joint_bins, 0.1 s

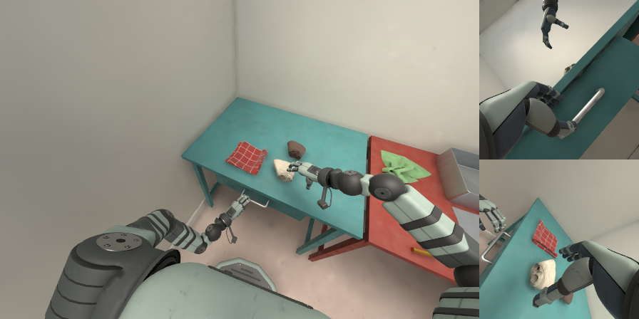R joints 64 51 114 111 47 14 -107, 510 -97 952, 23 11 -97, 49 84 21, 81, tips 12 -10 103, 18 89 104, 3 90 105, -11 90 102. L joints 29 26 61 66 -81 7 -120, 430 88 736, 74 -35 -58, -52 25 -82, 45, tips 13 -11 104, 17 -68 106, 3 -68 105, -11 -69 102. Torso joints 771. Base. Head 18 52. Camera 125 23 1497, 58 19 -79, 31 -95 0

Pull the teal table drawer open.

128 128 128 128 128 128 128 255 128 128 128 128 128 128 128 128 128 128 128 128 128 126 129 124 129 128 130 139 128 126 128 128 129 128 128 129 128 128 130 128 128 128 128 128 128 128
